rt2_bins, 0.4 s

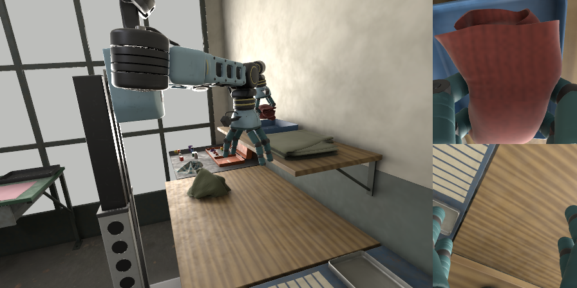R 329 -340 381, 0 -1 -100, -51 86 0, 112, tips 19 -66 131, 19 66 131, -19 66 131, -19 -66 131. L 620 116 427, 15 0 -99, -98 14 -15, 19, tips 19 18 131, 19 -17 131, -19 -19 131, -19 18 131. Base. Camera 90 -934 589, 24 94 -25, 96 -26 -8

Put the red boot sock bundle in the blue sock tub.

0 128 128 128 128 128 128 0 128 128 128 128 128 128 128 128 128 128 128 128 128 128 128 128 128 128 215 128 128 128 128 128 128 128 128 128 128 128 128 131 131 128
